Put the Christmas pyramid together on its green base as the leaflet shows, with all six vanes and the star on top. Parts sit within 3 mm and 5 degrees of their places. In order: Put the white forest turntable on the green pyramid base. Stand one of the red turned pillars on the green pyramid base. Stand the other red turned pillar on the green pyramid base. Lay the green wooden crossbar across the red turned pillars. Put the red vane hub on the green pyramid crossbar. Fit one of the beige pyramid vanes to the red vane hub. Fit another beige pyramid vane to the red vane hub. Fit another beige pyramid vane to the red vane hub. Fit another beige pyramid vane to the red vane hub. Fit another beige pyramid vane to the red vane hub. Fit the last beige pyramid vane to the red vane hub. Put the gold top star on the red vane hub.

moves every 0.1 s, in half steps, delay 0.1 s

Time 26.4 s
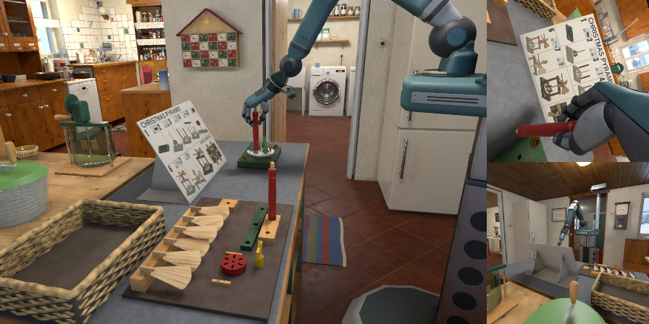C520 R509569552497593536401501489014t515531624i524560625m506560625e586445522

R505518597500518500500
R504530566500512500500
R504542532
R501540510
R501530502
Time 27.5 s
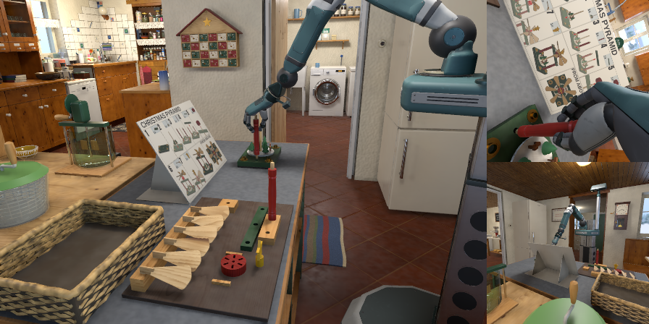C520 R510580569501593536400501500014t515531624i524560625m506560625e582456533

R498506501499502503500
R498506501499504504500
R500504500
R502506499
R500510500
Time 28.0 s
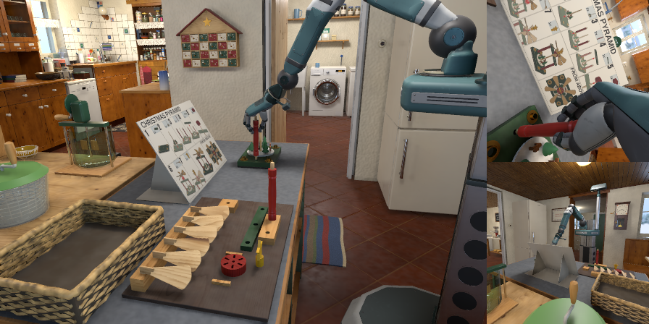C520 R509581569499593536400499502014t515531624i524560625m506560625e581456533

R500512500
R500512500
R500510500
R500510500
R500512500
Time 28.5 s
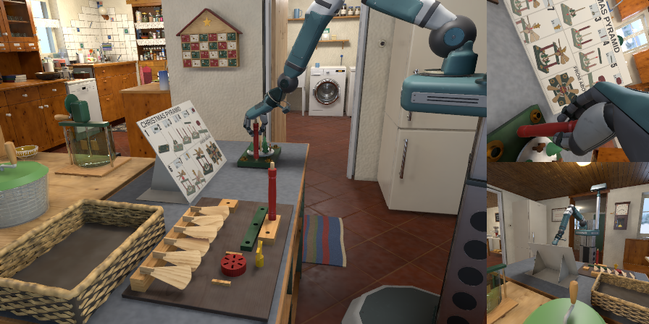C520 R510584569499593536400499501014t515531624i524560625m506560625e580459533

R500512500
R500510500
R500506500500500500500
Rt503515495m500494498
hold
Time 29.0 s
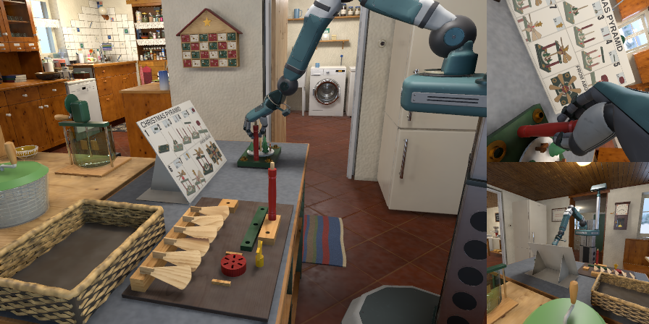C520 R509586569499593536400499501014t515531624i524560625m506560625e579460534

hold
Rt502511497i499494498m500496498
Rt500503499i500498499m500499499
Rt500499500i500501500m500501500
Rt500497500i500503500m500503500
Rt500495500i500507500m500507500
Rt500491500i500512500m500512500
Rt500494500i499508500m500509500
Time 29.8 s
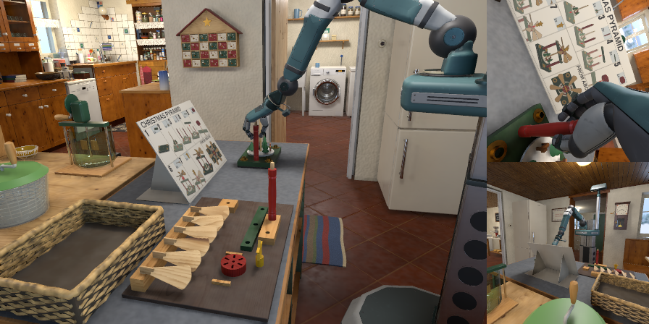C520 R510587569500593536400499501024t515526624i524565625m507565625e579461534

Rt500497500m500504500
hold
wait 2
R500496500
R501482496
R501464489
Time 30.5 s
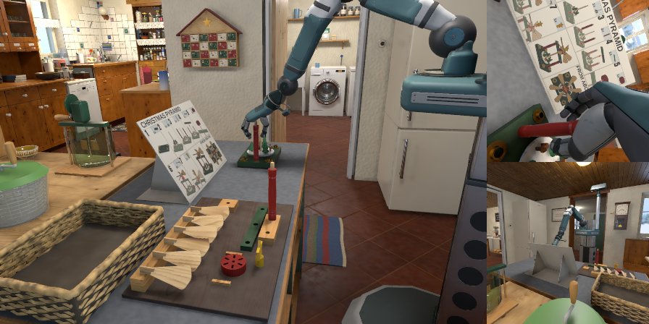C520 R509586569500593536400499501035t515522624i523572625m507571625e579460534

R501444483498500501500
R499432477496500501500t500499500i500501500m500501500
R493434458492500502500
R486442435489502505500t500497500i500503500m500503500
R482456414483504507500
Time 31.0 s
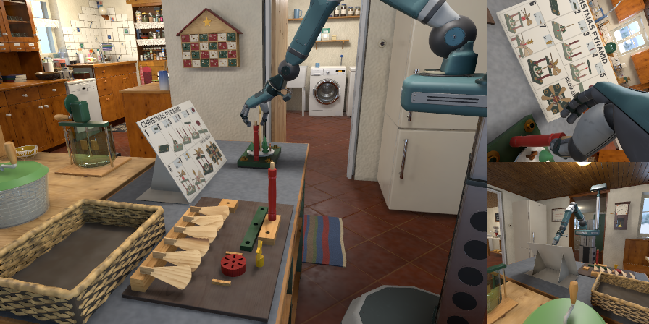C520 R509571562498595532400497502036t515521624i523572625m507572625e584450529

R479470400480506508500m500503500
R479482391479506506500i500501500
R481488391477504507500m500501500
R489494388477506507500
R492496385477506507500
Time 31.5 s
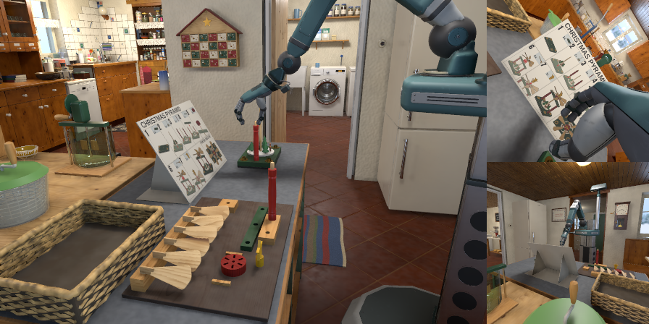C520 R504565538493598517401492507041t515519624i524575625m507575625e586443517

R496498384476504505500
R498500385476504505500
R504500386476506503500
R509500386476506503500
R513500387476504503500
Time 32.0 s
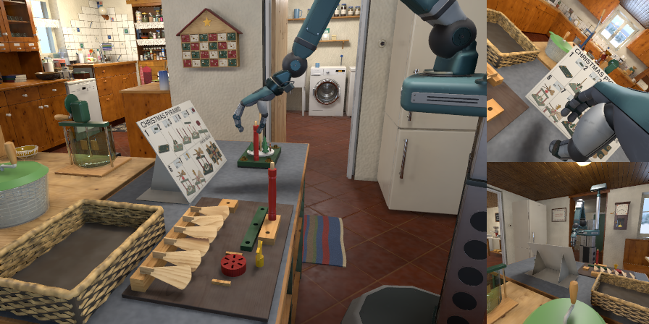C520 R503565505488599495402489514041t515519624i524575625m507575625e585442506

R517502386475504501500
R520506389475506499500
R523510392475504499500
R527520397477504499500
R529530405477504499500
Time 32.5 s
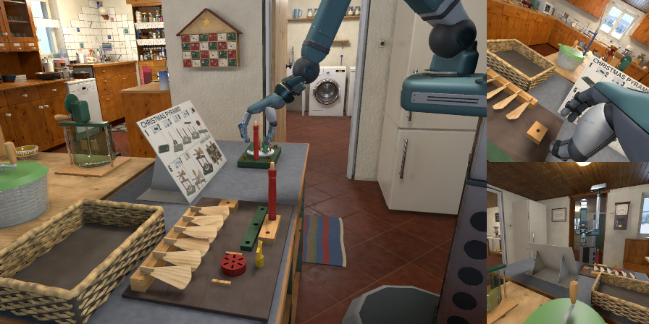C520 R508566477487596474402492520041t515519624i524575625m507575625e586441495

R532540413479504498500
R530544420480502498500
R527540433484502496500
R522532449489502497500
R515520466491500499500
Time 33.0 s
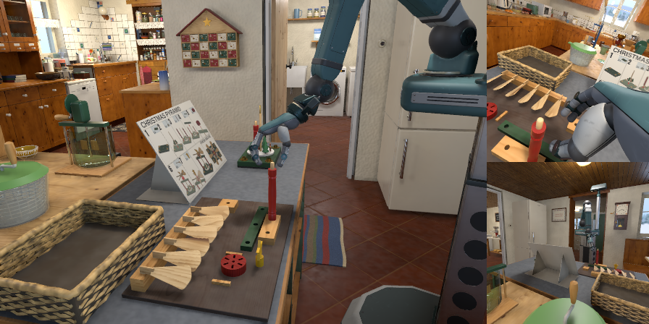C520 R515576457488590459403498524041t515519624i524575625m507575625e582448484

R509510481
R503504491
hold
hold
hold
R501510496
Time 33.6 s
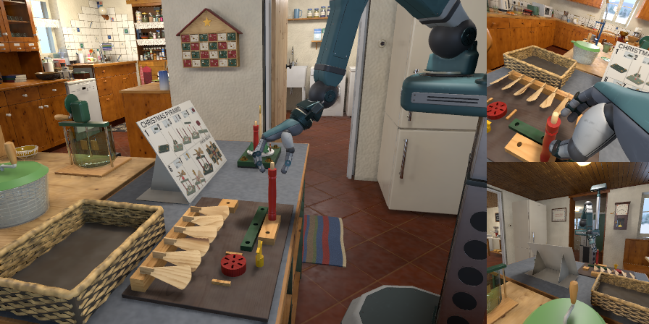C520 R517578453488589456403499524041t515519624i524575625m507575625e581450481

R499520490497500499500t501501500
R496528487t501500500m500499500
R496530487497500499500m499500500
R498526486t500504500i500498500m500498500
R499520490498500501500t500499500i501500500m500500501
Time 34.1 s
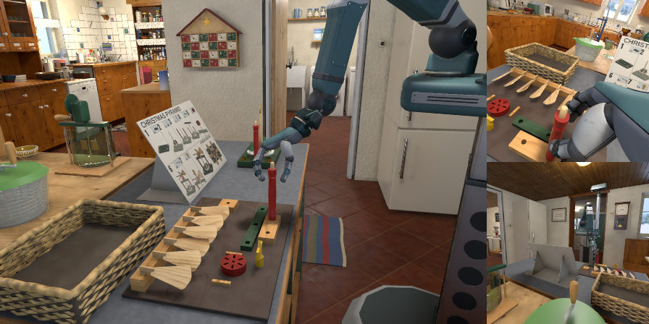C520 R516584450489589455403500524041t515519624i524575625m506575625e578455479

R498510494t500505500i500497500m500497500
Rt500499500i500499500m500499500
R500500500
Rt500503500i500495500m500495500
hold
Ri500495500m500495500
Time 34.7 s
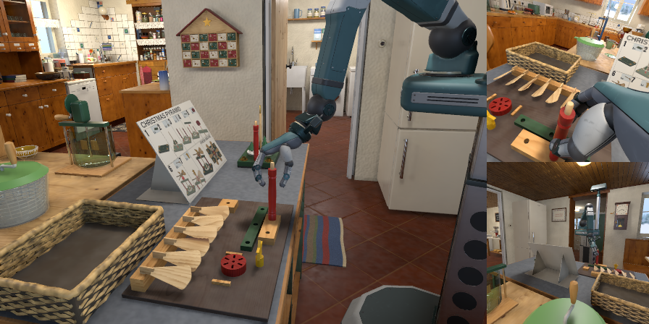C520 R516586449489588454403500524036t515521624i524572625m506572625e577458478

Rt500503500i500495500m500495500
Rt500503500i500495500m500495500
Rt499503500i500495500m500495500
Rt499504500i500495500m500495500
Rt500504500i500495500m500495500
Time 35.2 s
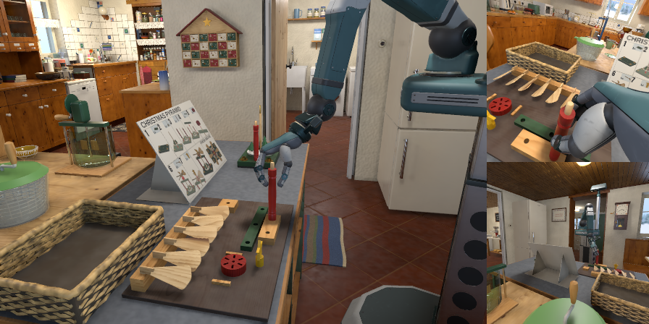C520 R516586449489588454403500524022t515527624i524563625m506564625e577458478

Rt500504500i500495500m500495500
Rt500501500i500499500m500499500
Rt501507498i499497498m500497498
Rt501513496i499495498m500495497
Rt502516495i499493497m500493496
